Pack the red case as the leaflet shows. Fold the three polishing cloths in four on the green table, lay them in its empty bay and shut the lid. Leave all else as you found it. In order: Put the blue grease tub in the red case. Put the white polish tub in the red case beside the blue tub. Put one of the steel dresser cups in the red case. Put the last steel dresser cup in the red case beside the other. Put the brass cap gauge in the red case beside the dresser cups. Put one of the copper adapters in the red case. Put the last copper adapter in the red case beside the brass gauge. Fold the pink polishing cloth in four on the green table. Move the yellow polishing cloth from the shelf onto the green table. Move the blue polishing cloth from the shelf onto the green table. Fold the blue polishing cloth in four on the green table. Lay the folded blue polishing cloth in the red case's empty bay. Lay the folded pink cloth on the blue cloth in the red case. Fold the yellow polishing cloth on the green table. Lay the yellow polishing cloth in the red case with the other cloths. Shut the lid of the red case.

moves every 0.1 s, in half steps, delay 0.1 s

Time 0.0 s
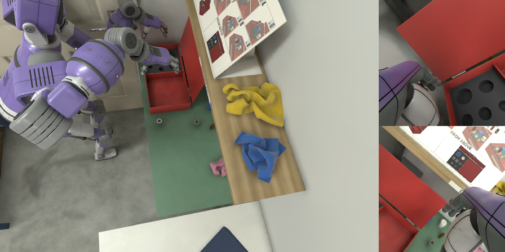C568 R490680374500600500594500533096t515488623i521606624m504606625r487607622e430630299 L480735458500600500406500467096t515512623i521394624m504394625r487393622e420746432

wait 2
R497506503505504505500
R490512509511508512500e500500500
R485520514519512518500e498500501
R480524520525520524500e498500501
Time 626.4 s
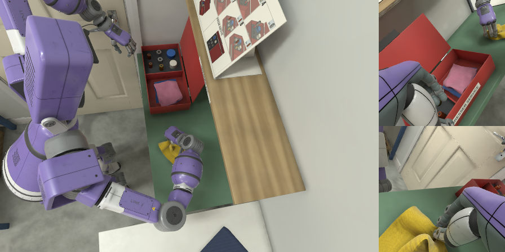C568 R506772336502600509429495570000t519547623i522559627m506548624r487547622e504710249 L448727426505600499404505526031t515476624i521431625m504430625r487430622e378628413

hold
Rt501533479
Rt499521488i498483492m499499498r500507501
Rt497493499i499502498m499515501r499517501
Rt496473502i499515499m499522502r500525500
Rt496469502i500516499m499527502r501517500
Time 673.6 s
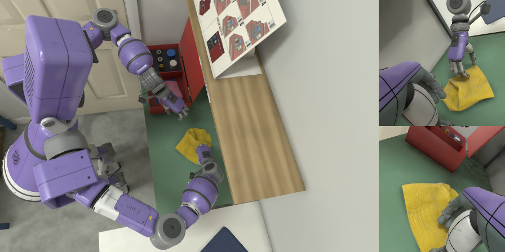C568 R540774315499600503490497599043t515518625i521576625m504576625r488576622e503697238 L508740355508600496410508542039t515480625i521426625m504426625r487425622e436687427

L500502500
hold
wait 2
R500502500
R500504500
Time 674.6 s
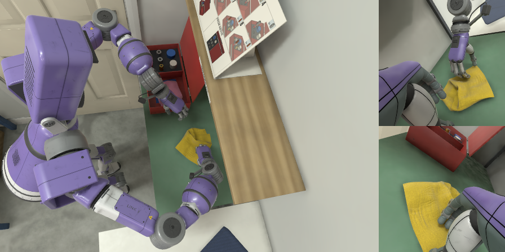C568 R540776314499600503490497599043t515518625i521576625m504576625r488576622e503698238 L508740355508600496410508542039t515480625i521426625m504426625r487425622e436687427

R501508502
R500508500
R499508498
R500500500
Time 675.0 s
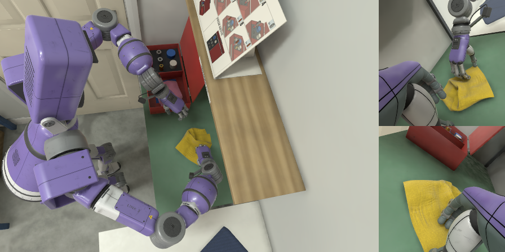C568 R540777315500600503490497599043t515518624i521576625m504576625r488576622e503698239 L508740355508600496410509542039t515480625i521426625m504426625r487425622e436687427

hold
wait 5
R499504498
R499506498t500501500
R500508500
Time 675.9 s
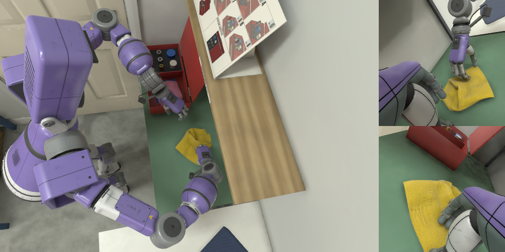C568 R541777315500600502490498599043t515518624i521576625m504576625r488576622e503698239 L508740355508600496410509542039t515480625i521426625m504426625r487425622e436687427

hold
hold
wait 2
Rt500505500i500496500m500496500r500495500
Rm500495500
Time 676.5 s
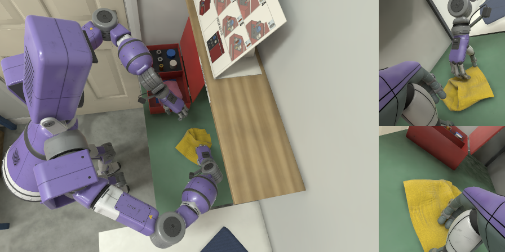C568 R541777315501600502490498599042t515518624i521575625m504575625r488575622e503698239 L508740355508600496410509542039t515480625i521426625m504426625r487425622e436687427

Ri500496500m500495500r500495500
R498506501t500505500i500496500m500495500r500495500
Ri500496500m500495500r500495500
Rt500505500i500496500m500495500r500495500
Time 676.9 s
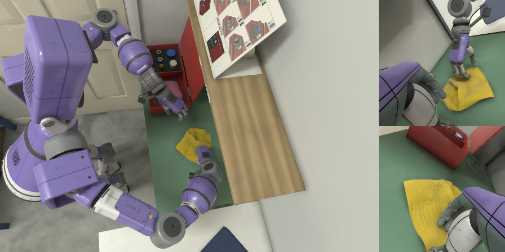C568 R541777315501600502490498599031t515522624i521569625m504568625r488568622e503698239 L508740355508600496410509542039t515480625i521426625m504426625r487425622e436687427

Rt500505500i500496500m500495500r500495500
Rt500505500i500496500m500495500r500495500
Rt500505500i500496500m500495500r500494500
Rt500506500i500496500m500495500r500494500
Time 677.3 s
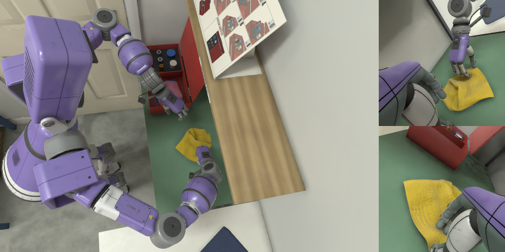C568 R541777315501600502490498599022t515526625i521564625m504562625r488561622e503698239 L508740355508600496410509542039t515480625i521426625m504426625r487425622e436687427

Rt500506500i500496500m500495500r500494500
Rt500506500i500496500m500495500r500494500
Rt501506500i500495500m500495500r500494500
Rt501506500i500495500m500495500r500494500
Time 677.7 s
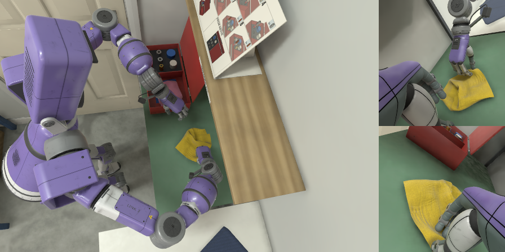C568 R541777315501600502490498599008t515533625i521558625m504555625r487553622e503698239 L508740355508600496410509542039t515480625i521426625m504426625r487425622e436687427

Rt501506500i500495500m500495500r500494500
Rt500506500i500495500m500495500r500495499
Rt500506500i500495500m500495500
Rt500507500i500495500m500495500
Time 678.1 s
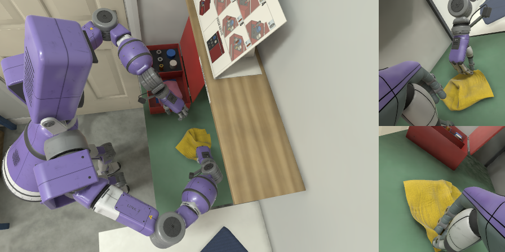C568 R540776315501600503490498599000t515537626i521553626m504550627r487547621e503698239 L508740355508600496410509542039t515480625i521426625m504426625r487425622e436687427

Rt500504499i500494499m500496499
R499508498t501510497m500496498
Rt502526490i499486494m501491495
Rt505540481i497479490m501487493
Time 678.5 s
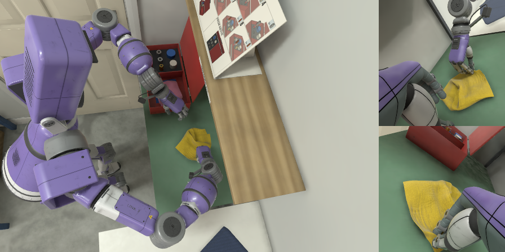C568 R540776315501600503490497599000t515537626i522551626m504550627r487547621e503698239 L508740355508600496410509542039t515480625i521426625m504426625r487425622e436687427

R499506498t506545475i497475487m502485491
Ri496476487
hold
R499508498
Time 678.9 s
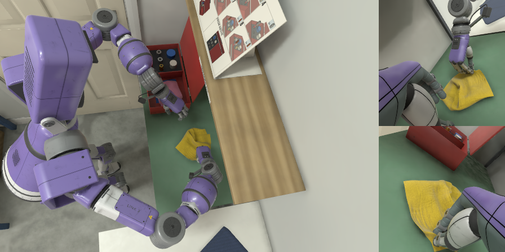C568 R540776315501600503490497599000t514540625i521551626m502549626r487547621e503699239 L508740355508600496410509542039t515480625i521426625m504426625r487425622e436687427

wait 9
R500506500
hold
hold
R499508498
hold
hold
R498504499
R498498499
R496490499
R496480499501500502500
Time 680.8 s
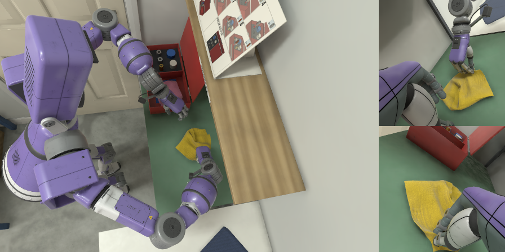C568 R540775315500600503490497599000t514540625i521551626m502549626r487547621e503698238 L508740355508600496410508542039t515480625i521426625m504426625r487425622e436687427

R493474498501502502500
R493472496499504502500
R486470495499506502500
R484466494499510504500
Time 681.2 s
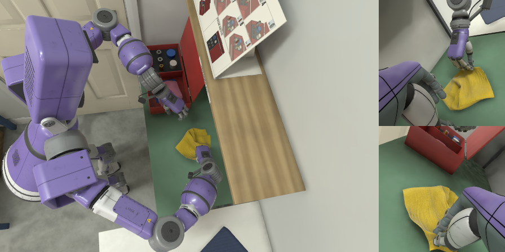C568 R537769314499600502494498600000t514540625i521551626m502550626r487547621e502695235 L508740355508600496410509542039t515480625i521426625m504426625r487425622e436687427

R481464490497514505500
R477464490497516505500
R477466490497514505500
R481468490499514504500
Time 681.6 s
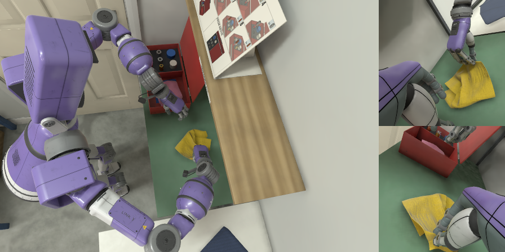C568 R533762312496600501504500600000t515540625i521552626m502550626r487547621e498691229 L508740355508600496410509542039t515480625i521426625m504426625r487425622e436687427

R486476493499510502500
R488484495499506502500
Re499488498
hold
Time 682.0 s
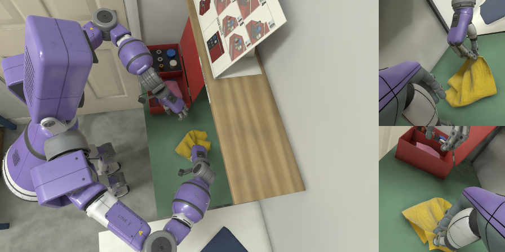C568 R531758310494600500509500600000t515540625i521551626m502550626r487547621e497688227 L508740355508600496410508542039t515480625i521426625m504426625r487425622e436687427

hold
hold
hold
R496492501501504502500
R493484504501510502500
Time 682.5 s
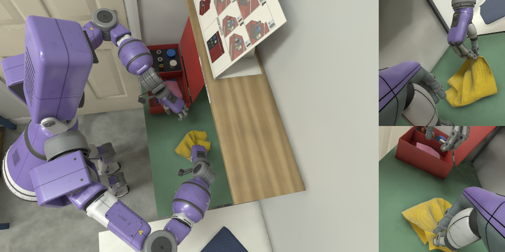C568 R530758311493600500510500599000t515540625i521551626m502550626r487547621e497688226 L508740355508600496410508542039t515480625i521426625m504426625r487425622e436687427

R487472505501516502500
R481462507501522504500
R477454508502526506500
R475454508502526508500
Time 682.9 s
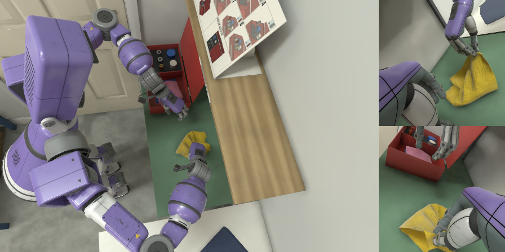C568 R526749313491600503528500596000t515540625i521552626m502550626r487547621e494685223 L508740355508600496410509542039t515480625i521426625m504426625r487425622e436687427

R477452508502526508500
R479452506502526506500 L498500501
R481452505503526505500 L494498502499504498500
R484452502504526507500 L490496501497506497500
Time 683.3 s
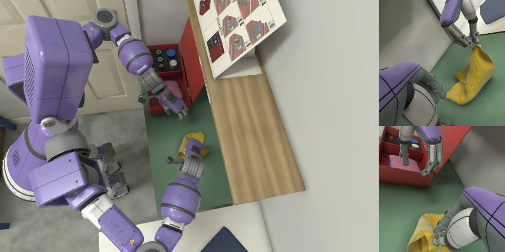C568 R522740314488599506544500590000t516540625i521552626m502549626r487547621e491683220 L508740355508600496410509543039t515480625i521426625m504426625r487425622e435687427

R490454501504526507500 L486494502497508495500
R491454498504526507500 L485494504496510493500
R493452498504526507500 L483494505496512493500
R493454498503526505500 L482494503496510493500
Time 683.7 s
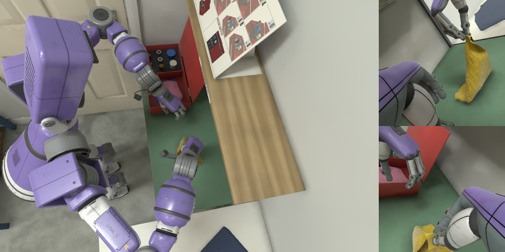C568 R520728314484598513563500578000t516540625i521551626m502549626r487547621e488681217 L504739356513599492415515550039t515480625i521426625m504426625r487425622e431688430

R491454498505526505500 L482494503497510495500
R493454498506526507500 L483494505497510495500
R495450497506526507500 L485494504496510493500
R497450497505526505500m503486492 L486494504496510493500
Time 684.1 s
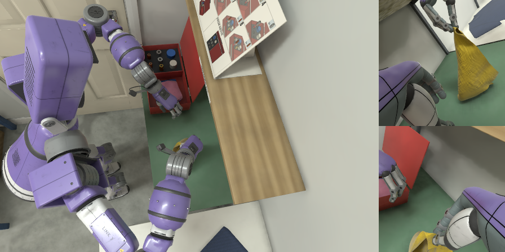C568 R518719314484597520575499566000t516540625i521551626m502549626r487547621e486680216 L501737356517598489419520555039t515480625i521426625m504426625r487425622e425688433

R500448494507526502500 L489494505497510495500
R504444493509526502500e489484497 L489494507495510495500
R506446492509524502500 L491494504495510495500
R507444494509524502500 L491494506495510495500
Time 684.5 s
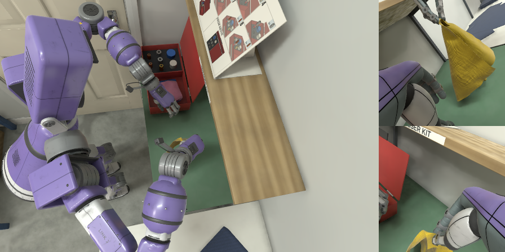C568 R519706312487595529587497548000t517540625i521552626m503549626r487547621e485677214 L498736357520597483425526561039t515480625i521426625m504426625r487425622e421688434

R507446494509524502500 L493496506495508495500
R507448494509522502500 L493496506497508495500
R505462495506516500500 L495496503497506497500
R503476497504512499500 L497496503497504497500
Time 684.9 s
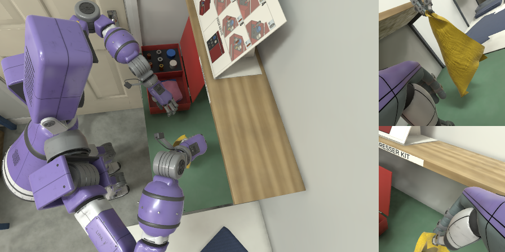C568 R520696311491593536593495536000t517540625i521552626m503549626r487547621e484675215 L497735358522595480429530564039t515480625i521426625m504426625r487425622e417687436

R502488499
R500496500500502500500
hold
hold
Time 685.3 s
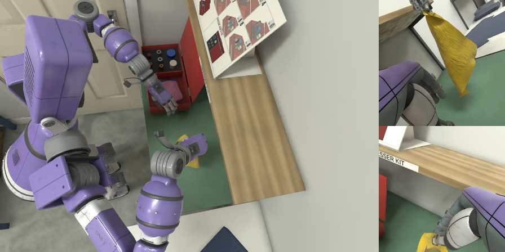C568 R521695311492593537594495533000t517540625i521552626m503549626r487547621e484675215 L497735358523595479430531564039t515480625i521426625m504426625r487425622e417687436

hold
hold
hold
hold
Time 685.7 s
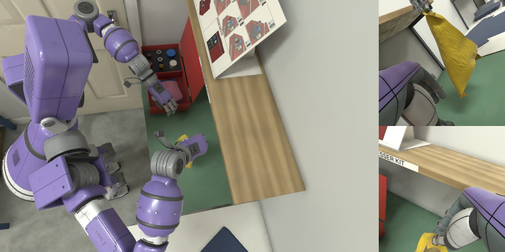C568 R521695311492593537594495533000t517540625i521552626m503549626r487547621e484675215 L497735358523595479430531564039t515480625i521426625m504426625r487425622e417687436

hold
hold
hold
hold
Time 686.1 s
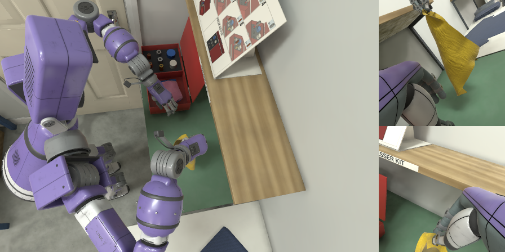C568 R521695311492593537594495533000t517540625i521552626m503549626r487547621e484675215 L497735358523595479430531564039t515480625i521426625m504426625r487425622e417687436

hold
hold
hold
hold
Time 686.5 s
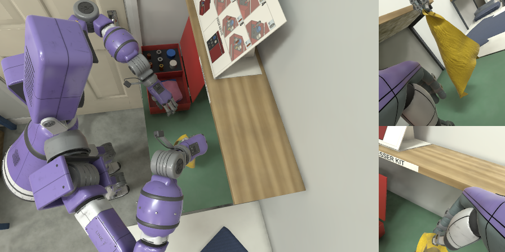C568 R521695311492593537594495533000t517540625i521552626m503549626r487547621e484675215 L497735358523595479430531564039t515480625i521426625m504426625r487425622e417687436

hold
hold
hold
hold
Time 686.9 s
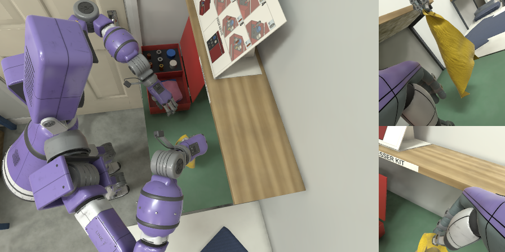C568 R521695311492593537594495533000t517540625i521552626m503549626r487547621e484675215 L497735358523595479430531564039t515480625i521426625m504426625r487425622e417687436

hold
hold
hold
hold
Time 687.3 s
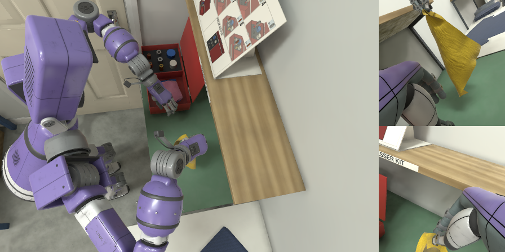C568 R521695311492593537594495533000t517540625i521552626m503549626r487547621e484675215 L497735358523595479430531564039t515480625i521426625m504426625r487425622e417687436

hold
hold
hold
hold
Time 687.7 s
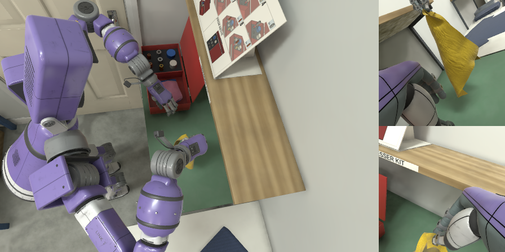C568 R521695311492593537594495533000t517540625i521552626m503549626r487547621e484675215 L497735358523595479430531564039t515480625i521426625m504426625r487425622e417687436

hold
hold
hold
hold
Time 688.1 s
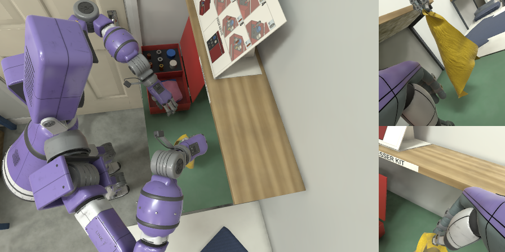C568 R521695311492593537594495533000t517540625i521551626m503549626r487547621e484675215 L497735358523595479430531564039t515480625i521426625m504426625r487425622e417687436

hold
hold
hold
hold
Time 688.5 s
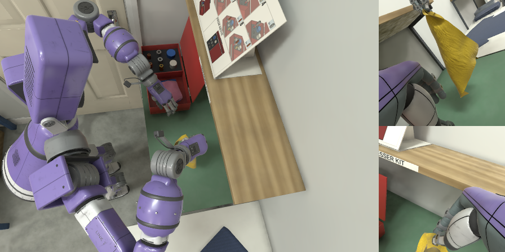C568 R521695311492593537594495533000t517540625i521552626m503549626r487547621e484675215 L497735358523595479430531564039t515480625i521426625m504426625r487425622e417687436

hold
hold
hold
hold
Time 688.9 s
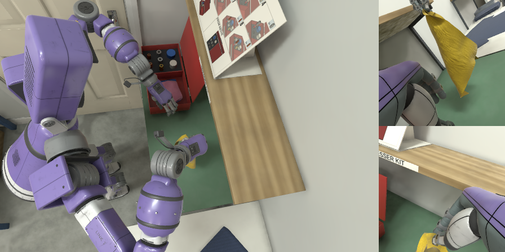C568 R521695311492593537594495533000t517540625i521552626m503549626r487547621e484675215 L497735358523595479430531564039t515480625i521426625m504426625r487425622e417687436

hold
hold
hold
hold
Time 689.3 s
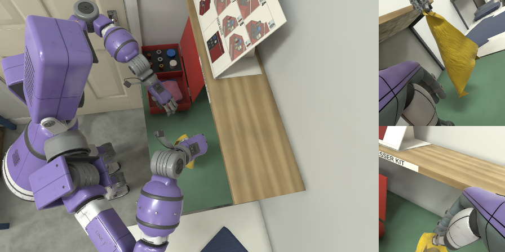C568 R521695311492593537594495533000t517540625i521551626m503549626r487547621e484675215 L497735358523595479430531564039t515480625i521426625m504426625r487425622e417687436

hold
hold
hold
hold
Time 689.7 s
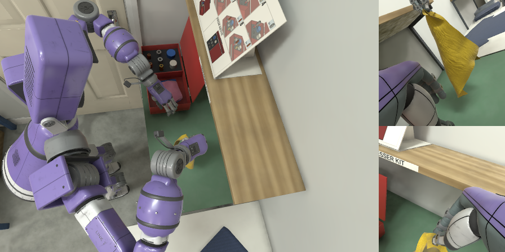C568 R521695311492593537594495533000t517540625i521551626m503549626r487547621e484675215 L497735358523595479430531564039t515480625i521426625m504426625r487425622e417687436

hold
hold
hold
hold
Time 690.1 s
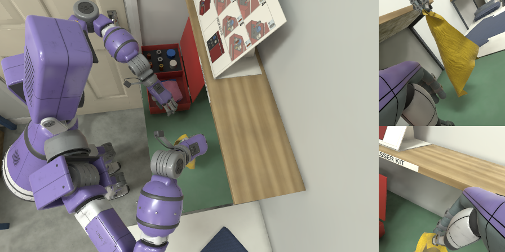C568 R521695311492593537594495533000t517540625i521552626m503549626r487547621e484675215 L497735358523595479430531564039t515480625i521426625m504426625r487425622e417687436

hold
hold
hold
hold
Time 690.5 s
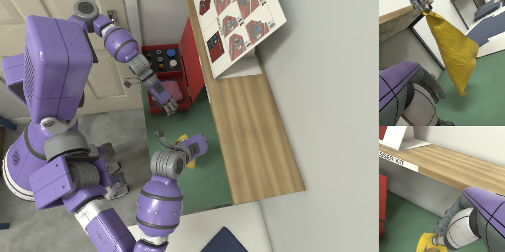C568 R521695311492593537594495533000t517540625i521552626m503549626r487547621e484675215 L497735358523595479430531564039t515480625i521426625m504426625r487425622e417687436

hold
hold
hold
hold
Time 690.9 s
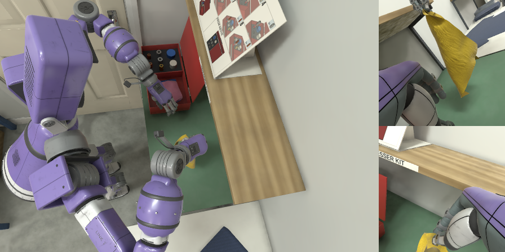C568 R521695311492593537594495533000t517540625i521551626m503549626r487547621e484675215 L497735358523595479430531564039t515480625i521426625m504426625r487425622e417687436

hold
hold
hold
hold
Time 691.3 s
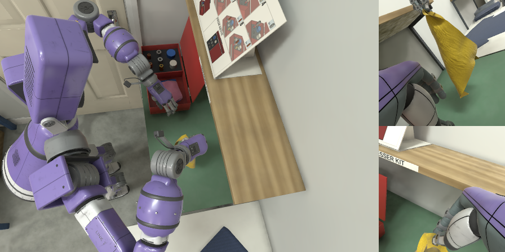C568 R521695311492593537594495533000t517540625i521552626m503549626r487547621e484675215 L497735358523595479430531564039t515480625i521426625m504426625r487425622e417687436

hold
hold
hold
hold
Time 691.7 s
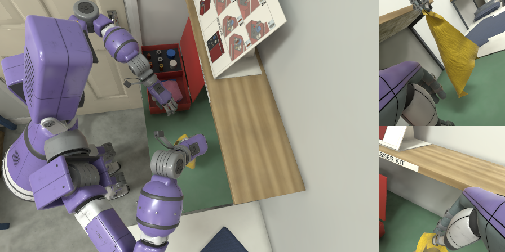C568 R521695311492593537594495533000t517540625i521551626m503549626r487547621e484675215 L497735358523595479430531564039t515480625i521426625m504426625r487425622e417687436

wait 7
R499500498500504500500 L499500498500498500500t500502500i500498500m500498500r500498500
R501500498500508500500 L499500496499496502500t500504500i500497500m500497500r500497500
R501500496500514500500 L498500494497494505500r500497500
R500500494499520502500 L500498492497490505500
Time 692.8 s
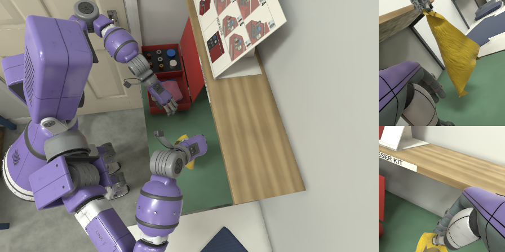C568 R521695311494593537595495529000t517540625i521551626m503549626r487547621e485675215 L497735358522595479428531562044t515483625i521423625m504423625r487423622e417688436

R500500492499522502500 L499498490495488505500
R501500489498524501500 L499498490495488505500
R501500489498526501500 L497500490495488505500
R502500491499524502500 L497498490495488505500
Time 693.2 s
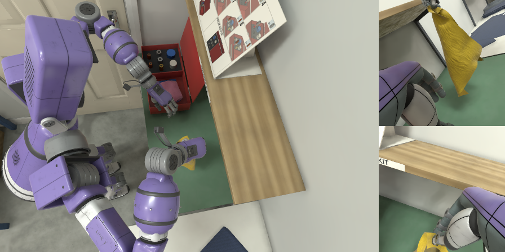C568 R521695309500593537599496510000t517540625i521552626m503549626r487547621e486673216 L497734356520595477421529554046t515484625i521423625m504423625r487422622e418690435

R502500491499524502500 L499500490495488505500
R502500491498524501500 L499498490495490505500e508498498
R500500492498524501500 L499498490496490507500
R500500492499524502500 L499498490496488507500
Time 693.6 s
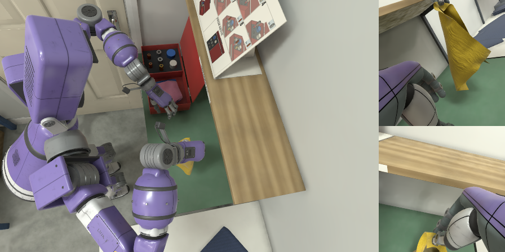C568 R522695307504593536600497495000t517540625i521551626m503549626r487547621e488672218 L496734354518595476416527547046t515484625i521423625m504423625r487422622e420690435

R502500491499524502500e507482513 L499498490495488505500
R502500491498524501500 L500498492495488505500
R500500492498524501500 L497500490495488505500
R500500492499524502500 L497498490495488505500
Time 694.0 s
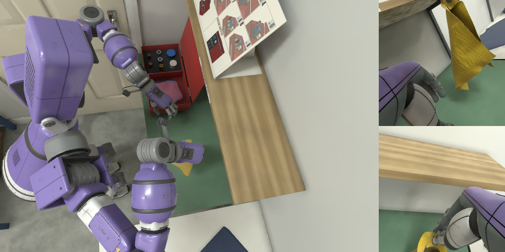C568 R522695305510594534597498477000t517540625i521552626m503548626r487547621e490668221 L496734352515595474411525538046t515484625i521423625m504423625r487422622e422692434

R502500491499524502500 L499498490497488505500
R502500491498526501500 L499500490497488505500
R502500491498524501500 L499500490495488505500
R502500491499524502500 L497498490496488507500
